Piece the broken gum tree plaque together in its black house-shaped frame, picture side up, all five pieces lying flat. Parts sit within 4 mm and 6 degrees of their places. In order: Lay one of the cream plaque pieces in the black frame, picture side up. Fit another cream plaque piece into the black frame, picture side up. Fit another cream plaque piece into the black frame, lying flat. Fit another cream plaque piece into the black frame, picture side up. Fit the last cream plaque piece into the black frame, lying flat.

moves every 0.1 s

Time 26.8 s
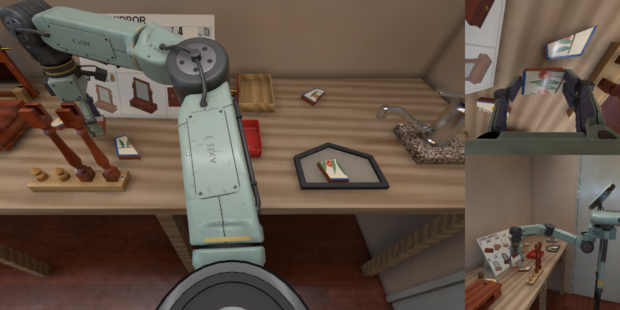C549 R406600365500600501537501407074e490548331 E500549

R547498492499482500500
R550500491499481500500
R552500491499481499500e553502496
R551499491500481499500e550504494
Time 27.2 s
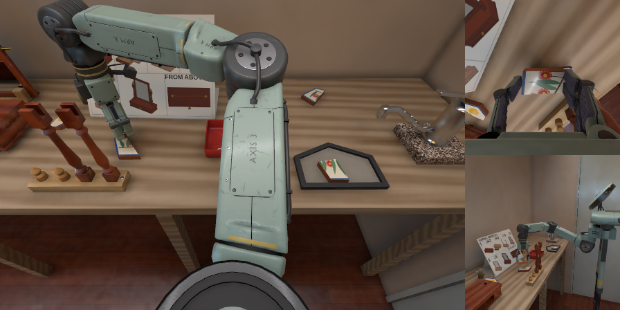C549 R426599361499600501560501420074e511547330 E500549

R551500492499481499500
R550500492499481500500
R550500491499481500500
R551500491499480499500
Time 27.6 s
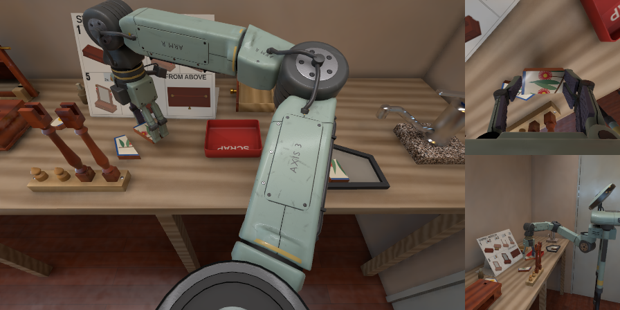C549 R448599358499600501580501440074e532549326 E500549

R550500491499480499500
R551500492500480500500
R552500491500481500500
R551500491499481499500
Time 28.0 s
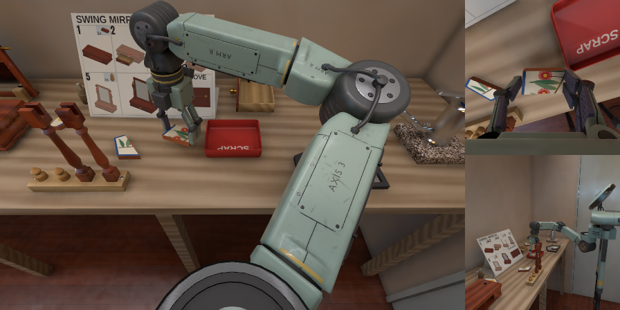C549 R469599355499600501593501464074e550552317 E500549

R550500491499481499500e537516476
R551500492499481499500e536507470
R551500492500481500500e534498464
R551499492500481500500e532500463
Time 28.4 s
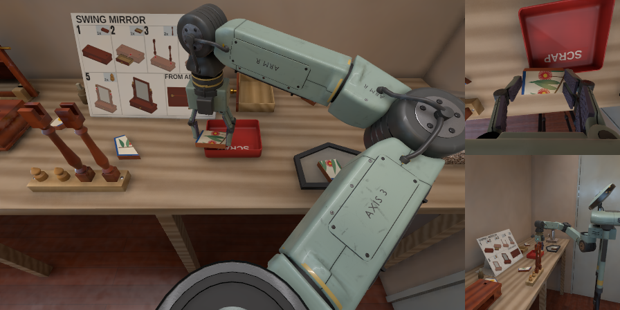C549 R490599351499600500600501491074e566555305 E500549

R550499491500481500500e528500463
R550500492499481499500e526497461
R551500491500480499500e524503462
R551500491500480499500e521501461
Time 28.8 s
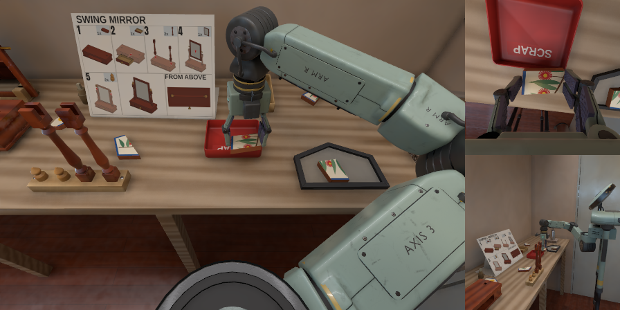C549 R511599348499600500598500519074e578556289 E500549

R551500491500480499500e518497460
R550499491499481500500e515499462
R550500492500481500500e512496462
R552500492500480500500e510499464
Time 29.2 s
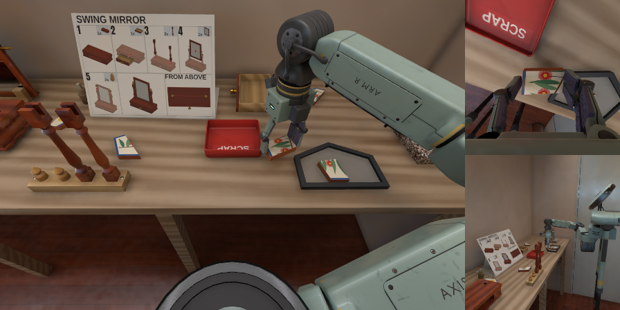C549 R532599345499600500589501545074e585555273 E500549

R551499491500480499500e509502467
R550500491500481499500e506499469
R550500492500481499500e504497471
R550499491500481499500e504502474
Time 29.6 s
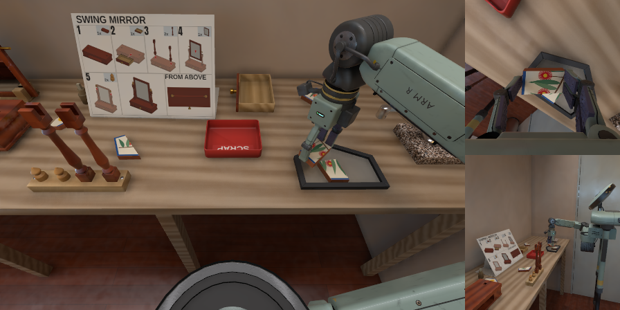C549 R554599341500600500573500568074e588555259 E500549

R549500491500481500500e501496476
R547504492500481500500e501497478
R541508493500483499500
R528515495500486499500
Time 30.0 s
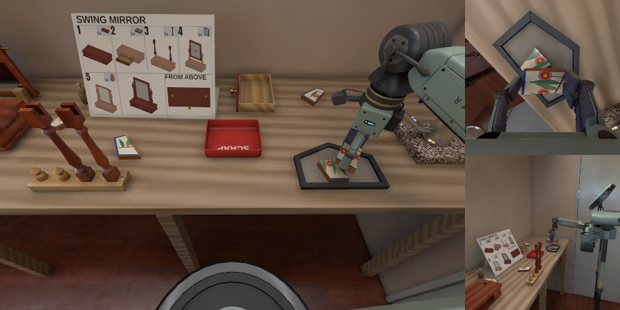C549 R573601338499600500553500585074e589556251 E500549

R517518497500486499500
R507513499500476500500
R502505500500465500500
R500500500500460500500e500499499
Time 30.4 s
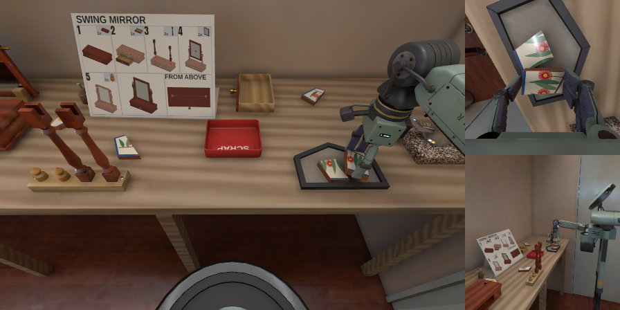C549 R577606337499600500521500598074e590561249 E500549

R500499500500463499500e498490499
R500499500500475499500
R499500500500487500500
R500500501500495500500
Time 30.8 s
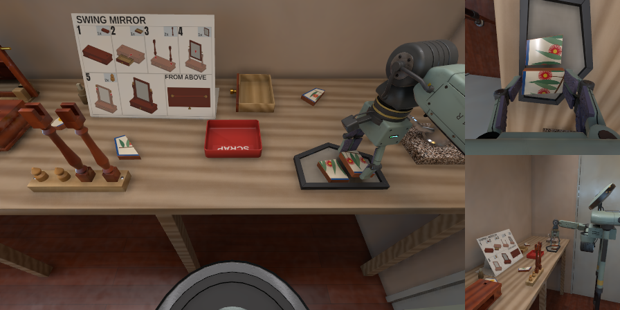C549 R577606337500600500484500599074e590560249 E500549

R500499500
R500499500
hold
R500500500
R499502500
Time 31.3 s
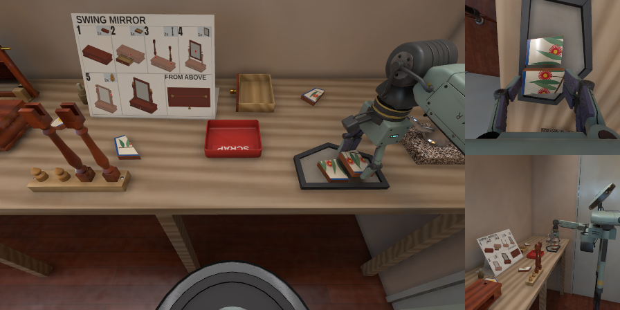C549 R577606337501600500482500598074e590559249 E500549

R499505500
R500507500
R500508500
R500509499
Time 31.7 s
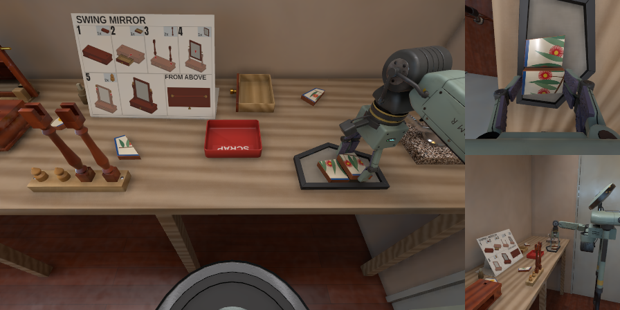C549 R577609337501600500482500598074e590561249 E500549

R500509499500500501500
R499506499
R498504498
R499503498
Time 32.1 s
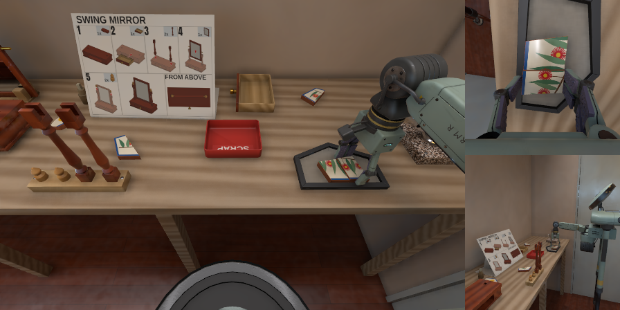C549 R577612337500600500482500598074e590562248 E500549

R500503499
hold
hold
hold
R500500500500500500510
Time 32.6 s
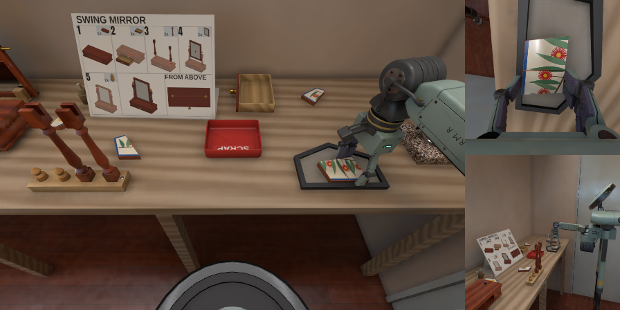C549 R577613337500600500482500598074e590563248 E500549

R500500500500500500509
hold
hold
hold
hold
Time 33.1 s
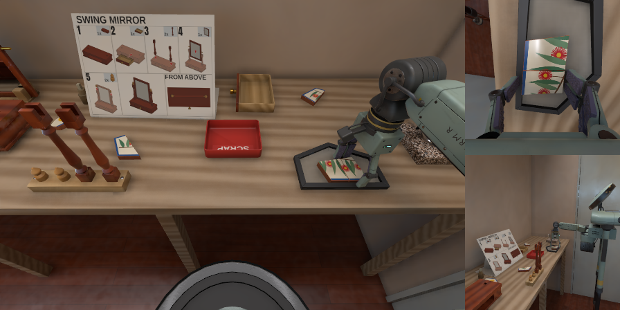C549 R577613337500600500482500598084e590563248 E500549

R499490500500502500500
R496481501500504500500
R485478503500509500500
R473483505500513500526
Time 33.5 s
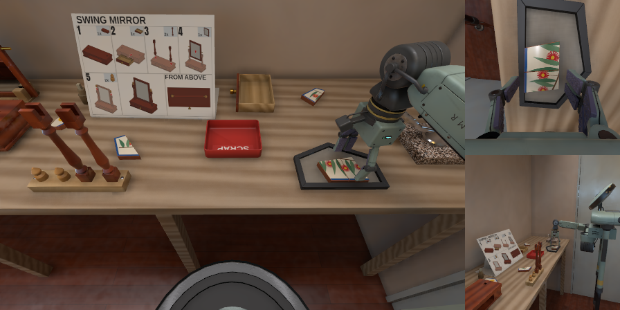C549 R573606337500600500491500600084e589559249 E500549

R462487507500517500500
R457490508500519500500
R455492508500520500500
R454492509500520500500e491479520
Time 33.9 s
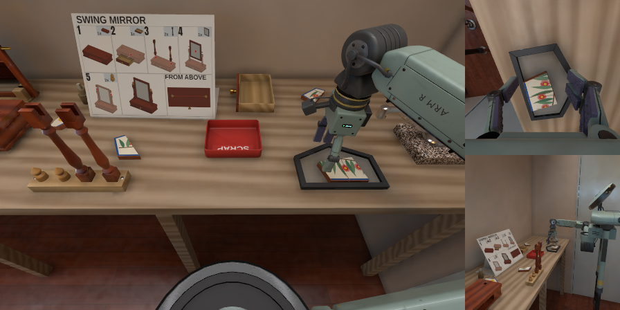C549 R555602340501600500519500598090e587553256 E500549

R454491509500520500500
R454491508500520501500
R454491508500521501500e493496528
R455492509500520501500e493499530
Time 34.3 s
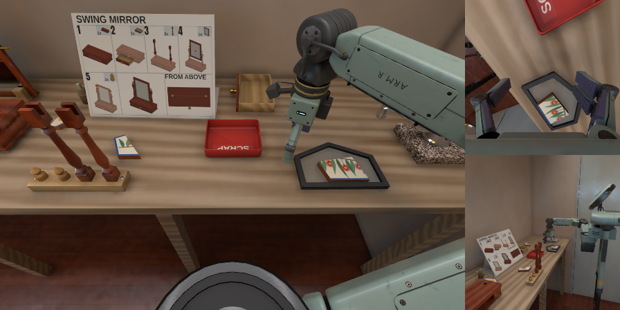C549 R535598344500600500546500589110e583545266 E500549

R454492510500520501500e489494531
R455492509500520500500e489497532
R454491508500521500500e486496533
R454491509500521501500e484498535
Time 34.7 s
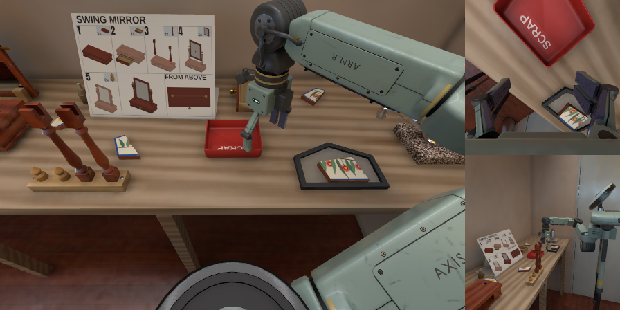C549 R516594347501600500570500572110e578544279 E500549

R454491509500521501500e482498535
R454492509500520500500e481502537
R454492509500520500500e478501536
R455492509501520500500e475496532
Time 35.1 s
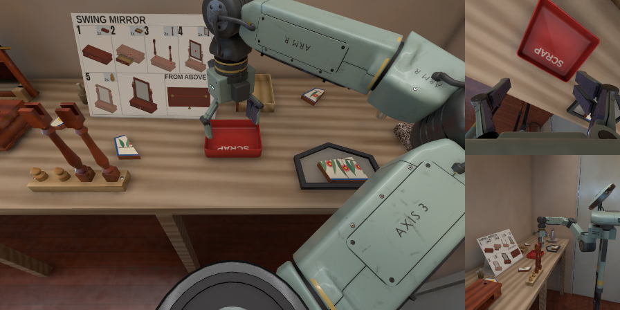C549 R497591351500600500588500548110e569543295 E500549

R455491508501520501500e474499532
R454491508500520501500e471497531
R455492509500520500500e468493528
R455492509500520500500e467498529
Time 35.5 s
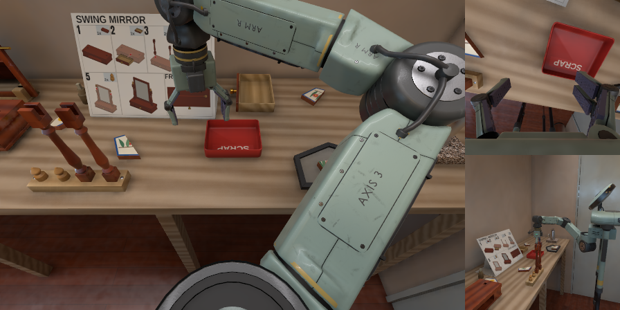C549 R478587354501600500598499521110e556541307 E500549

R454491508500520500500e466499527
R454492509501520501500e464495523
R454491509501520500500e462500524
R455491508501520500500e461501522
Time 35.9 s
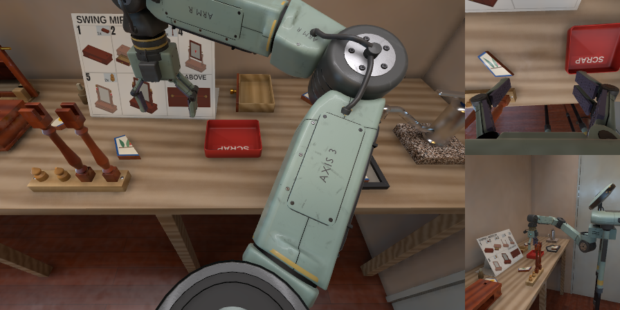C549 R459583358501600500600499492110e541540318 E500549

R454492509500520501500
R454492509500520501500
R454491508501520500500
R454491508501520500500e455502513
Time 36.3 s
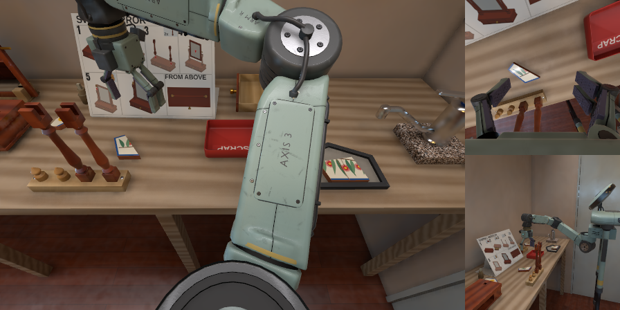C549 R440580361501600500593499463110e522537324 E500549

R455491509501520501500e455506513
R455493509500520501500e454502508
R455492509501520500500e452497502
R455492508501520500500
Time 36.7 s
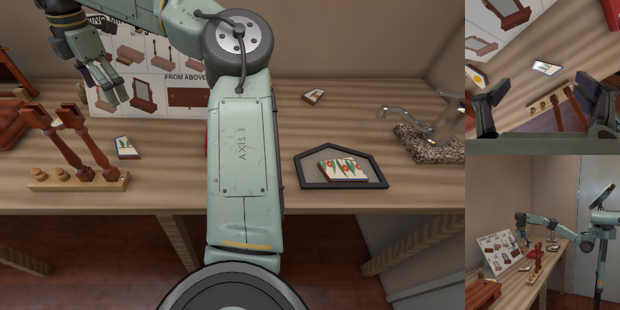C549 R421577364501600499578499438110e502539327 E500549

R456492509501519500500
R458492508501518500500
R466493506501515500500
R476496505501511501500
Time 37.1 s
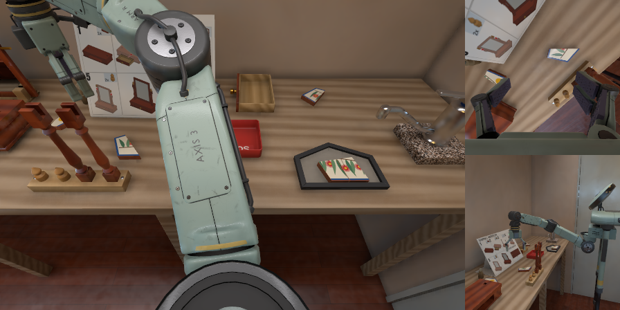C549 R405573367501600499561499421110e481539325 E500549

R487498504501506501500
hold
hold
hold
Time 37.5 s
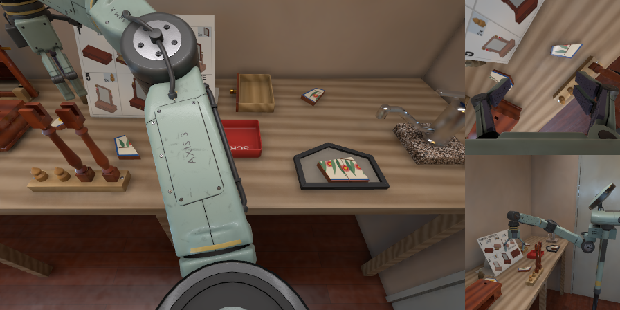C549 R403573367500600500559500419110e477539324 E500549

B501502500
B506508500
B512516500
B518525500
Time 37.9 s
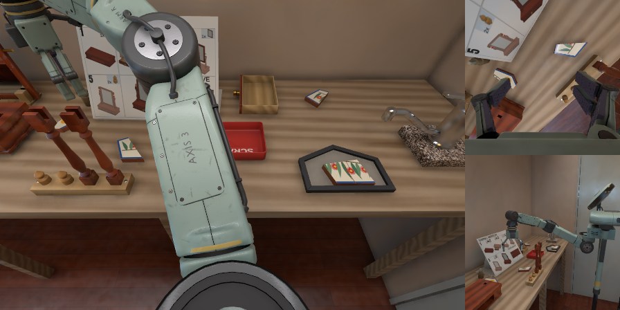C549 R403573367500600500559500419110e478539323 E500549

B522532500
B526536500
R499500500 B528538499
B527538499
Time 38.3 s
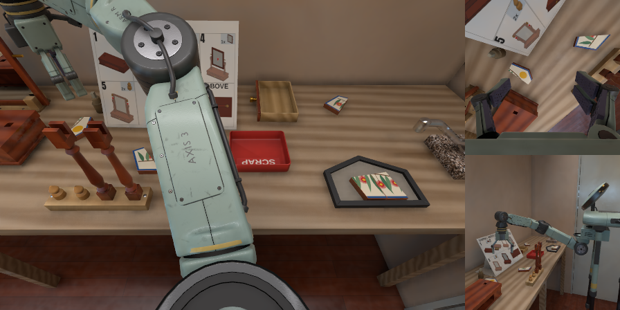C549 R403573367500600500559500419110e479539322 E500549

B525535500
B522531500
B518525500
B512517500
